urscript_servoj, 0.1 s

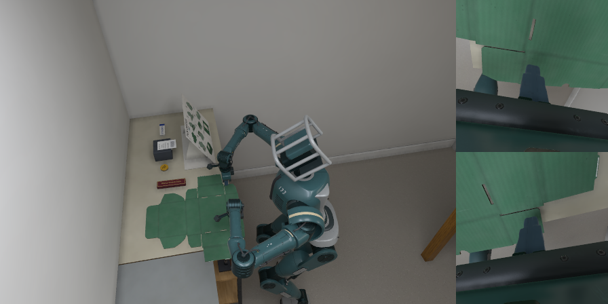R joints 88 56 -90 120 -91 90 57, 386 -212 34, -1 0 -100, 14 -99 0, 0. L joints 99 37 -100 126 -89 71 96, 347 63 48, 4 -20 -98, 14 -97 20, 0. Torso joints 298. Base. Camera 314 993 1464, 3 -71 -70, -100 -1 -4
servoj([1.5366, 0.9711, -1.5682, 2.0999, -1.5945, 1.5659, 0.9868]) # right
rq_move(255) # right
servoj([1.7319, 0.6476, -1.7458, 2.1944, -1.5448, 1.2317, 1.6816]) # left
rq_move(255) # left
set_torso([0.298])
set_base([0.000, 0.000, 0.0000])

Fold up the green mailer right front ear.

servoj([1.5170, 0.9637, -1.5914, 2.0940, -1.6254, 1.5361, 0.9898]) # right
servoj([1.6380, 0.6261, -1.7559, 2.1690, -1.6669, 1.0484, 1.6984]) # left
set_torso([0.296])
set_base([0.000, 0.000, -0.0002])
